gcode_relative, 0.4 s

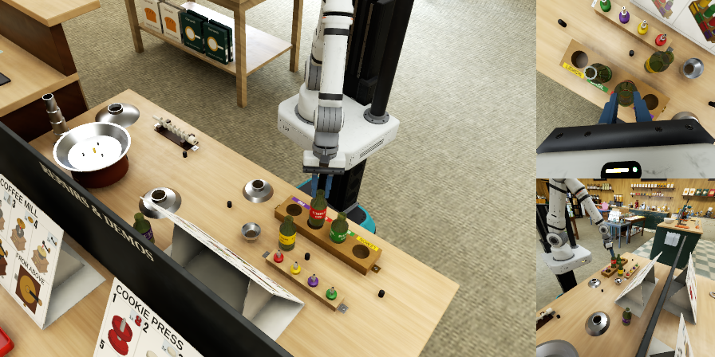R 355 295 166, 20 20 -96, 72 -70 0, 25. Camera 1032 822 1086, -47 -52 -72, -76 66 2

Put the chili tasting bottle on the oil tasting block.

G91 G1 X0.8 Y-1.7 Z-8.7 A0.0 B0.0 C0.0 S0.0
